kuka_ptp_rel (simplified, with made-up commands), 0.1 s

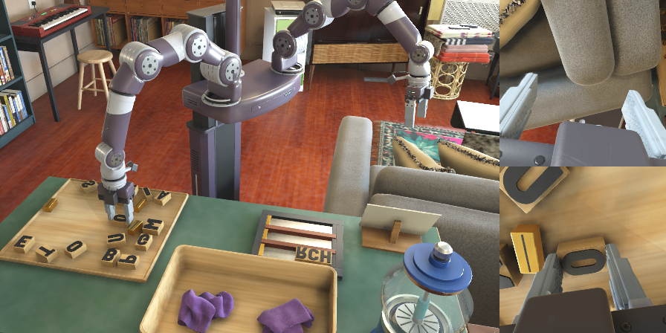R joints 95 51 33 75 0 21 -33, 21 -602 37, 0 0 -100, -88 -47 0, 49. L joints 6 41 6 82 1 42 -6, 568 234 258, 15 0 -99, 0 -100 0, 94. Torso joints 798. Base. Camera 974 -1157 895, -53 66 -54, 77 64 3

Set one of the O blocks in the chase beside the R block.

R: PTP_REL {A1 0.01, A2 -0.95, A3 0.04, A4 0.67, A5 0.01, A6 0.22, A7 -0.01}
R: GRIP(39.6)
